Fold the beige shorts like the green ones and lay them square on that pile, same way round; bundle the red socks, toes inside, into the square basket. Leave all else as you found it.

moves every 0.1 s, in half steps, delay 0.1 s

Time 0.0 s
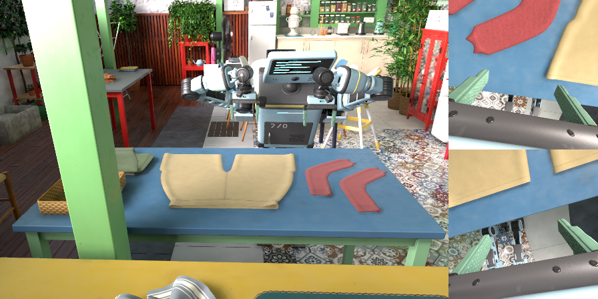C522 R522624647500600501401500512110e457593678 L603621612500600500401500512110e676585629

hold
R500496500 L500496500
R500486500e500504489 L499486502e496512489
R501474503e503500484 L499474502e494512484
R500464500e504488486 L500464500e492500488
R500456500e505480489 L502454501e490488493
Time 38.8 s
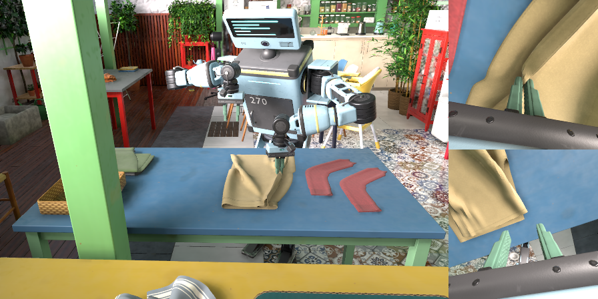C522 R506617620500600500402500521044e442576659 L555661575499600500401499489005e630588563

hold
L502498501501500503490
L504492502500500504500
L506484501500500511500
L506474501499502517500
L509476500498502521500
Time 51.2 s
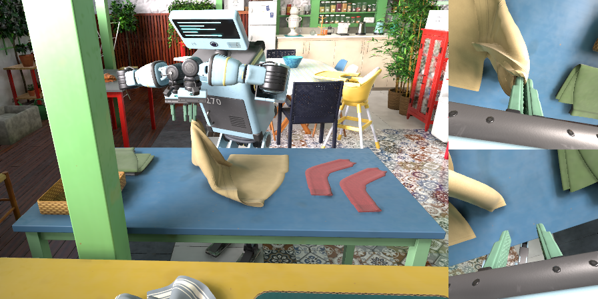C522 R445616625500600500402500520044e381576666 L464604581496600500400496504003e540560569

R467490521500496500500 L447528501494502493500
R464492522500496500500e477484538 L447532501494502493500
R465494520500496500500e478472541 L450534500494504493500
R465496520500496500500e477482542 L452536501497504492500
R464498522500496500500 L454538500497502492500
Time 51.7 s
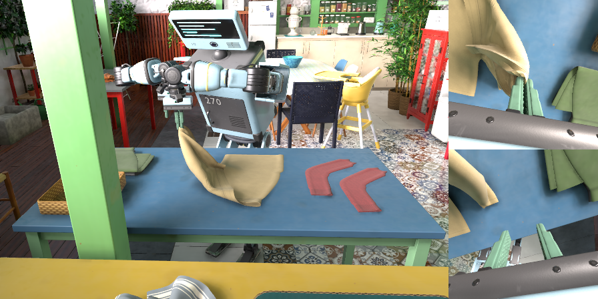C522 R436614630500600500401500516044e375572676 L450613581503600496400503506003e523563573

R462500523 L454540500496502494500
R463500521502498501500 L456544501495504496500
R463500521 L459548500495504496500
R463500521500498500500 L461550499498504495500
R464500522500496500500 L463552499498504495500
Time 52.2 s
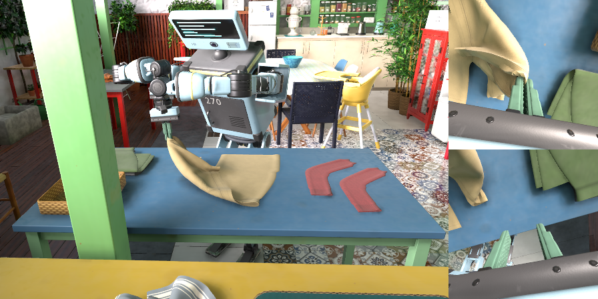C522 R426614636500600500401500514044e370574688 L438625581509599492401510508003e509570580

R468500519 L465552500496504494500
R472500514499498502500 L468554499496502494500
R477500512499496502500 L470554498498502495500
R480500511500496500500 L473554497498504495500
R483500510500496500500 L475556498497504492500
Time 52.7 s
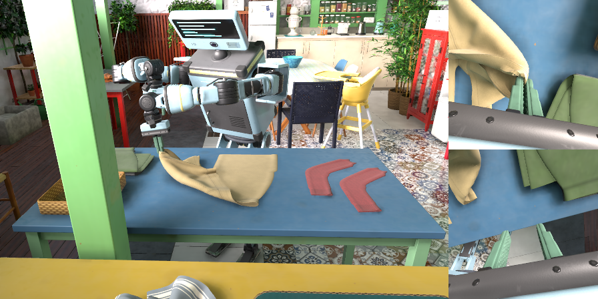C522 R419614640500600500401500511044e368575695 L430638580514599491402515510003e499577587

R485500509500496500500 L476558500497504492500
R488500508 L480556500499504493500
R491500507500498500500 L487536499
R492500503500496500500
hold
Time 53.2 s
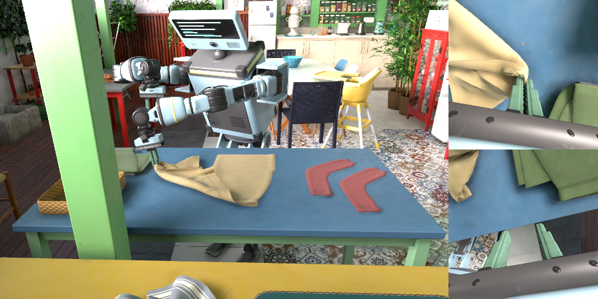C522 R415614643500600500400500508044e366576700 L424652580520597489403521513003e489587599

R500500500 L500500500
hold
hold
L500494500500500500540
L500490500500500500540
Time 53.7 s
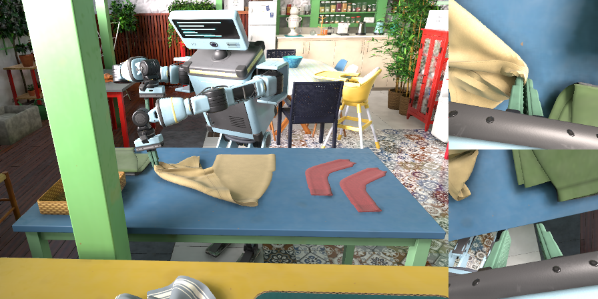C522 R415614643500600500400500507044e366576700 L424652580519597489403521513007e489587598

L500490500500500500537
L502488501
L504470500500500504500
L507452499499500506500
L514442497501500507500
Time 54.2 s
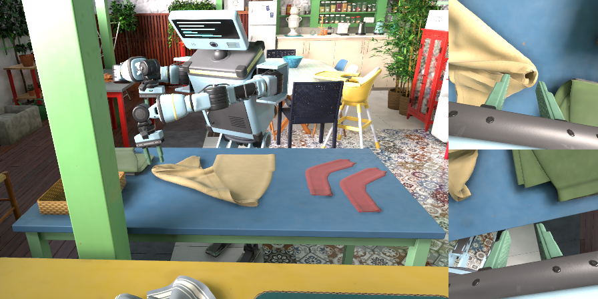C522 R415614643500600500400500507044e366576700 L425647580517598488403519513044e491584596

L522440501503502508500
L530440500503502508500
L538442503504500506500
L545442502504500506500
L549446504505500509500e561462459
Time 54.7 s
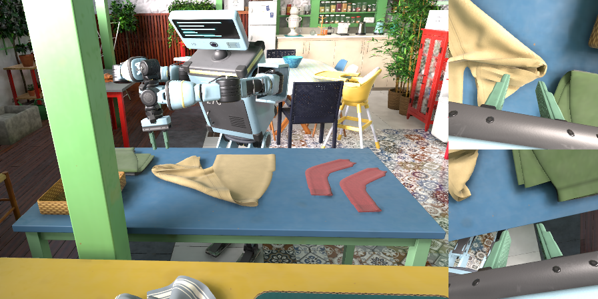C522 R415614643500600500400500507044e366576700 L433631580511599490402512515044e502573584

L553450503505500509500
L555450504504500506500
L555454504504500506500
L554456506504500506500
L555460509506500502500
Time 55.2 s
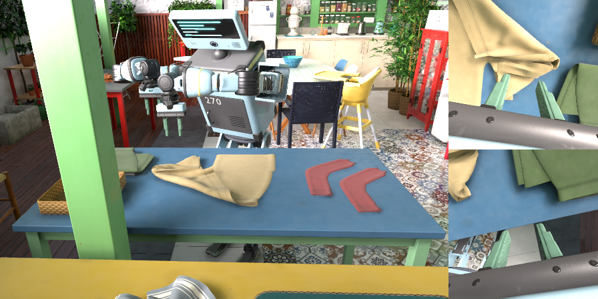C522 R415614643500600500400500507044e367576700 L447617582503600493401504515044e521565574

L557462509506500501500
L559464510506500502500
L561468511504500502500
L557472514504500500500
L551476513504500500500
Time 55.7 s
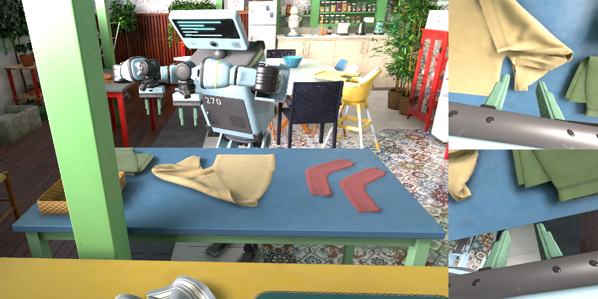C522 R415614643500600500400500507044e366576700 L464607585501600498401501515044e537561569

L537484510
L524490504502500501500
hold
hold
hold
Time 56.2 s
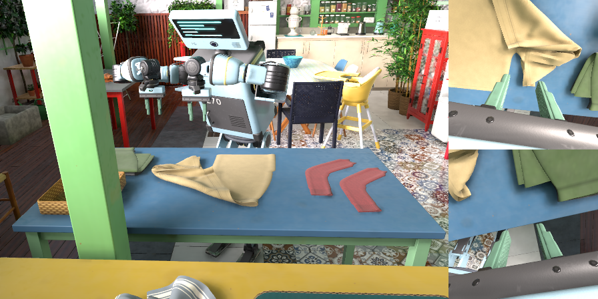C522 R415614643500600500400500507044e367576700 L471604586500600500401500516044e545559568

hold
L500500500500498500500e499494502
L500500500500496500500e499494502
L500500500498494499500e499494502
L500500500498490499500
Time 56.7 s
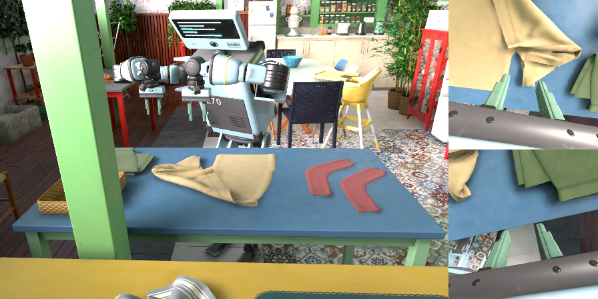C522 R415614643500600500400500507044e367576700 L471604586500600500401500513044e545559568

L500502500499486497500
L501502498499482497500
L501504498498478499500
L503504499498474499500
L503506499496472498500
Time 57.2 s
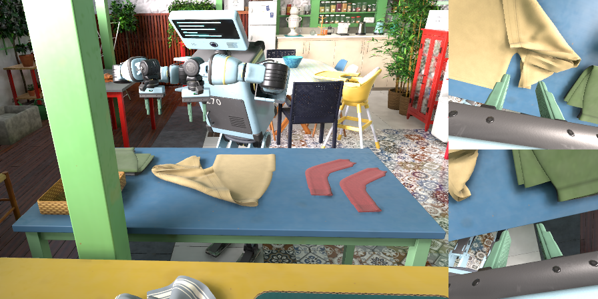C522 R415614643500600500400500507044e366576700 L471605586502600498400502497044e545558569

L501508498496472498500
L501512498496474498500
L501512498499474497500
L501512498499474497500
L502514496496472498500e502494501
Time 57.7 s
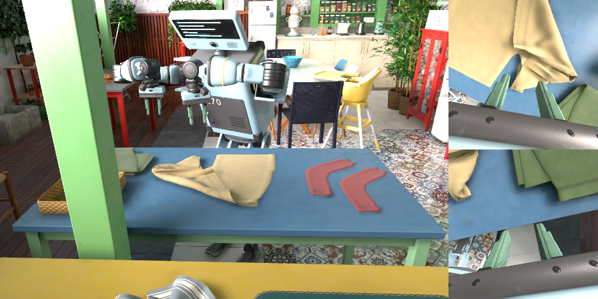C522 R415614643500600500400500507044e366576700 L471608586505600496405504469044e543558569

L503516497496472498500
L503516499498474499500
L503520497498474499500
L502520496496472498500
L502522496497472497500
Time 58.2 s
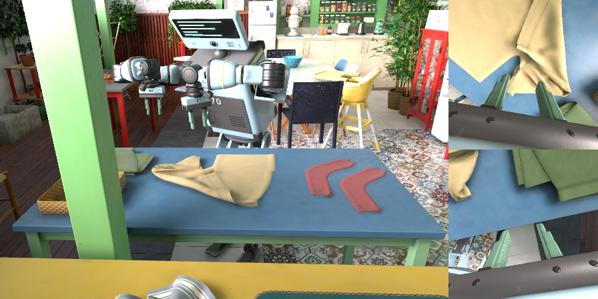C522 R415614643500600500400500507044e367575700 L472612585507600495415504447044e543558569

L502524496497474497500
L503524497496474498500
L503524497498472499500
L504526495498472499500
L504528495496474498500e496504500
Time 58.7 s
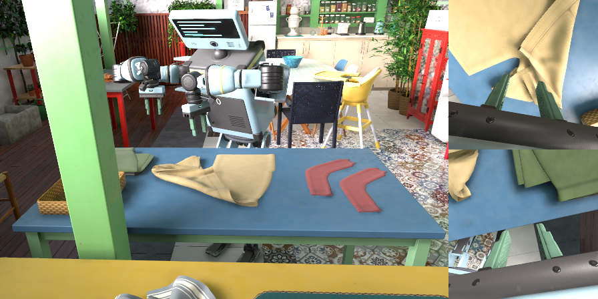C522 R415614643500600500400500507044e367575700 L473619584511599495432504427044e542560569

Re500496500 L503528497496474498500e494502499
L503528497496472498500
L504530495498472499500
L506534496499474497500
L504532495496474498500
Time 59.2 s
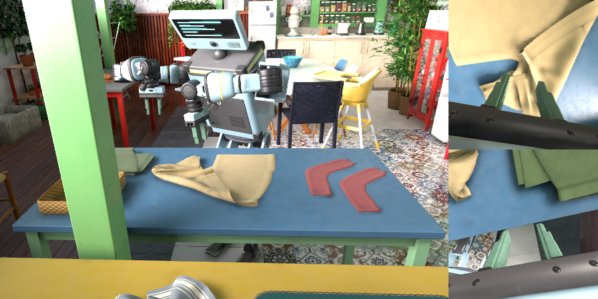C522 R415614643500600500400500507044e367575700 L474627583514599496453503412044e541562568

L503534497496472498500
L503536497498472499500
L504536495498474499500
L507538494497474497500
L507540494497474497500
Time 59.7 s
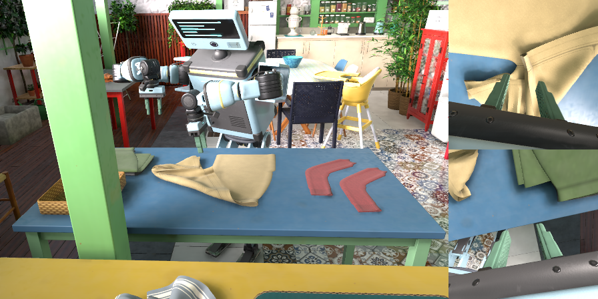C522 R415614643500600500400500507044e366575700 L475636582517599497477501403044e540567567

L509548495498478495500e489518500
L513560495499482493500
L515564496501484494500
L515560496500486496500
L513550495499490497500
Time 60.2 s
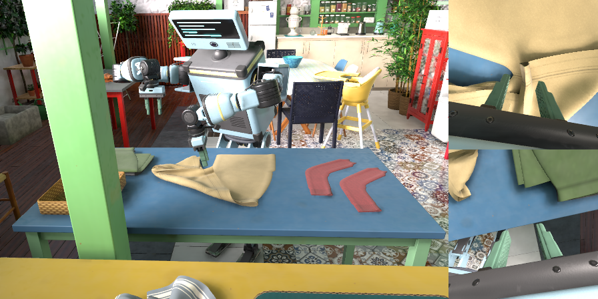C522 R415614643500600500400500507044e366575700 L478651580523597500497501400044e538574567

L511540496499492497500
L505526498499494497500
L503516499
hold
hold
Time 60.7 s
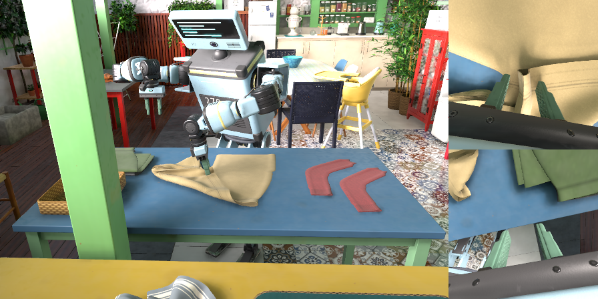C522 R415614643500600500400500507044e366575700 L480660579525597500502500400044e538579567

hold
L500500500
L500502500500500500460
L499504497500500500460
L499504497500500500462
L499502497
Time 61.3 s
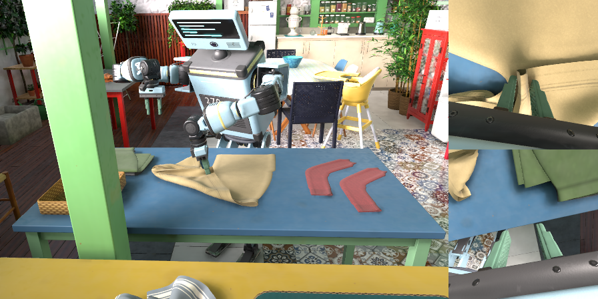C522 R415614643500600500400500507044e366575700 L480660579524597500502500400016e538579567

hold
hold
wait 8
L498494499
L497486497500502500500
L495474491500506500500
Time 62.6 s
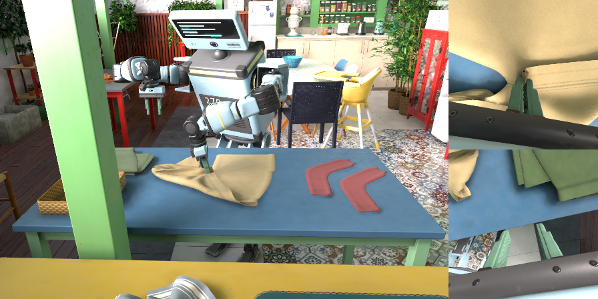C522 R415614643500600500400500507044e366575700 L480659578524597500501500400003e538579567

L494462489500508500500
L489450484500510500500
L486442481500512500500
L483438475500516500500e491464505
L480442472500518500500e489466506
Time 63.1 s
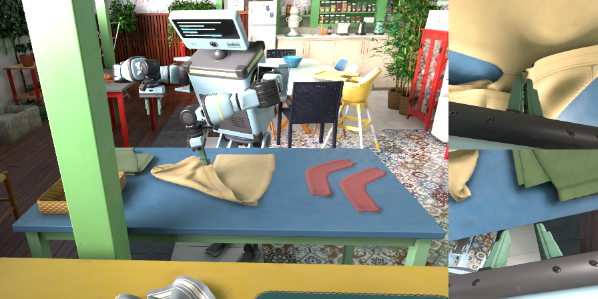C522 R415614643500600500400500507044e366575700 L477647574524597498492500400003e538574567

L476452470500522500500
L477462468499526497500
L473468467499528497500
L471470466497528497500
L469472465497528497500
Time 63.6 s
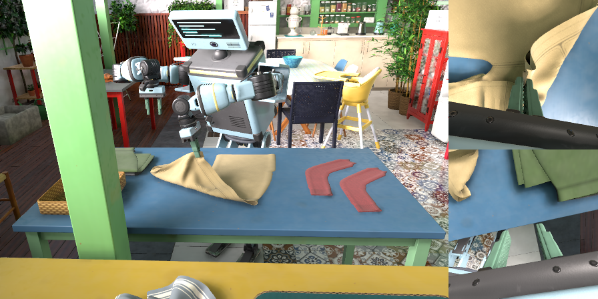C522 R415614643500600500400500507044e366575700 L470635566524597492470500405003e533567569

L468474462499526497500
L468478462499526497500
L468482462497528497500
L470486463497528497500
L471488466499528497500
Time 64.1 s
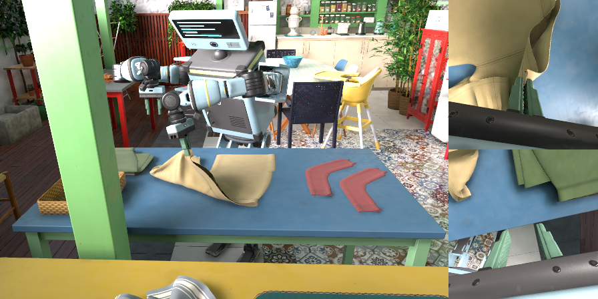C522 R415614643500600500400500507044e367575700 L462629556524596484446500416003e525566572

L472492464498528499500
L475496463498528499500
L476498465496528500500
L476500465495528502500
L476502465496528505500
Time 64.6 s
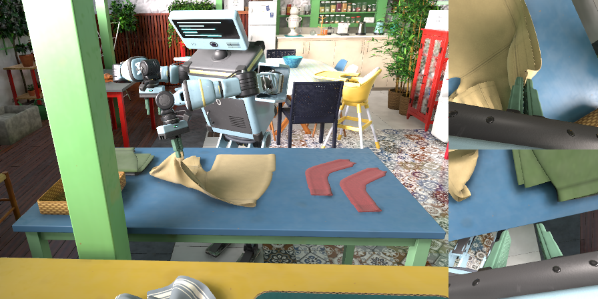C522 R415614643500600500400500507044e366575700 L454627546520595476426499433003e519567575

L477504464496526505500
L477504464495526502500
L476508465495528502500
L478510466496528505500
L480510465496528505500
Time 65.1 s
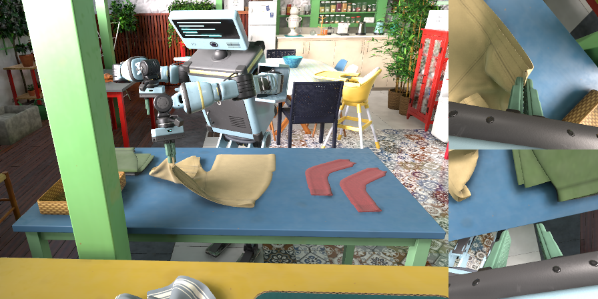C522 R415614643500600500400500507044e366575700 L448629536510594469411495454003e516569576

L480512465496528505500
L479516467494528504500
L479518467494526504500
L481518468497526503500
L482520471497524503500
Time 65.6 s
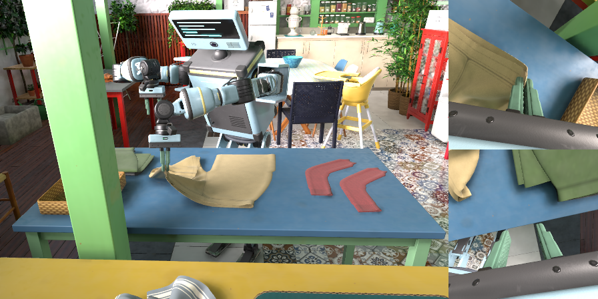C522 R415614643500600500400500507044e366575700 L442633527498593464403490478003e515573576

L485520474497522503500
L490516478497518503500
L492514483497514503500
L494510489497510501500
L496506494499506502500
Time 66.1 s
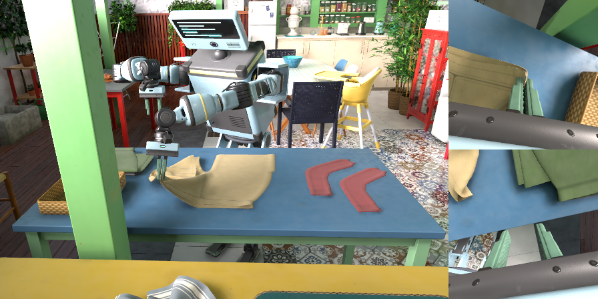C522 R415614643500600500400500507044e366575700 L439638521490592462401487496003e513578576

hold
hold
hold
R502500496500502500504
R503502493500506500500
R508504486501510498500
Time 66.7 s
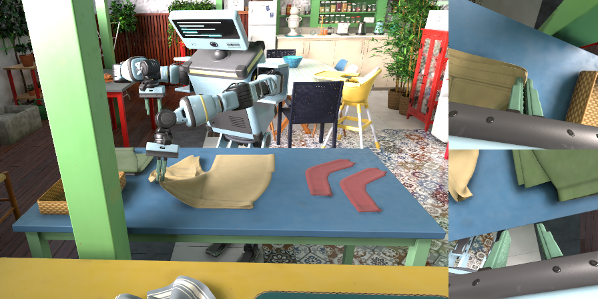C522 R415614642500600500400500508048e367575699 L439638521489592462401487497003e513579576

R512506481502514496500
R517506475502520496500
R521508468502524496500
R523512462502526496500
R525514458500528496500
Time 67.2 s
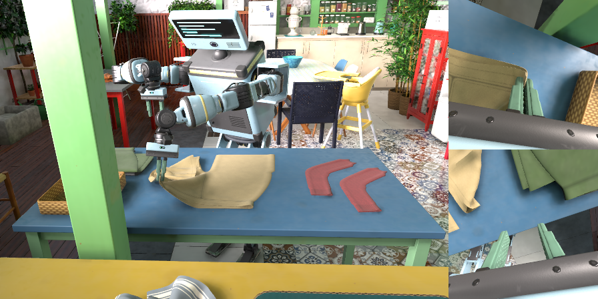C522 R419616635503600501403503525048e369576690 L439638521489592462401487497003e513579576

R527514457500530496500
R526514459500530496500
R526516459501530494500
R526516459501530494500
R527516457500530496500e519502462
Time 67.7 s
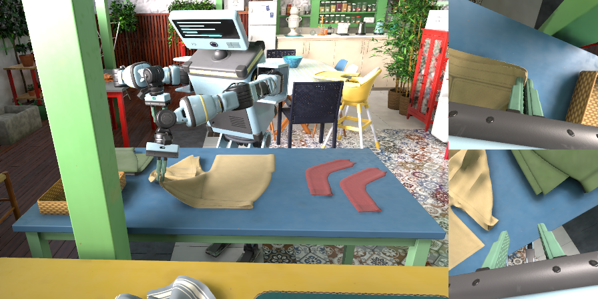C522 R426620624508600500415506552048e373578680 L439638520489592462401487497003e513579576

R527518457500528496500e517502466
R527518457502528494500
R526520459502530494500
R529518458500530496500
R529518458500530496500
